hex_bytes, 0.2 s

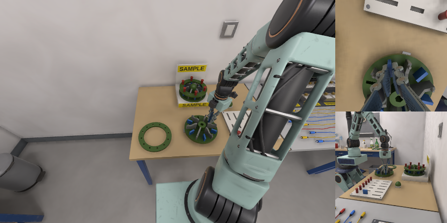R 252 599 452, 0 100 0, 54 0 -84, 7. Base. Camera 1462, 0 76 65, 100 0 0

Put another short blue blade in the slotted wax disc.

8007FE81C800800800FFF800800800
